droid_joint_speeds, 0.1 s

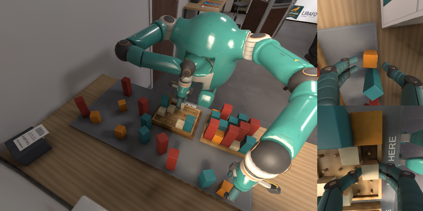R joints 107 38 -79 121 -95 85 103, 346 2 817, -2 0 -100, -100 -5 2, 32, tips 0 -25 145, 12 25 146, -12 25 146. L joints 113 58 -94 56 -73 81 14, 652 309 858, -1 0 -100, 99 -11 -1, 55, tips 0 37 145, 12 -35 147, -12 -35 146. Torso joints 394. Base. Camera 900 151 1406, -61 -31 -73, -48 88 2

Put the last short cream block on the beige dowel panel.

[0.02, 0.01, 0.02, 0.01, 0.03, 0.01, 0.01, 0.86, 0.000, 0.000, 0.000, 0.000, 0.000, 0.000, 0.000, 0.000, 0.000, 0.00, 0.01, 0.00, 0.02, 0.00, 0.00, 0.01, 0.56, 0.000, 0.000, 0.000, 0.000, 0.000, 0.000, 0.000, 0.000, 0.000, 0.000, 0.000, 0.000, 0.00]
